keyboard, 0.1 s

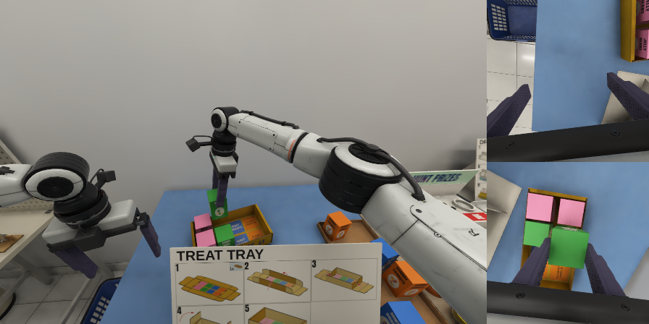R -85 387 390, -16 99 -6, -35 0 94, 54. L -286 415 203, 0 100 0, 94 0 34, 128. Base. Camera 1377, 0 54 84, 100 0 0

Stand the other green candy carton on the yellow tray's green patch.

R> f15 s1 x5
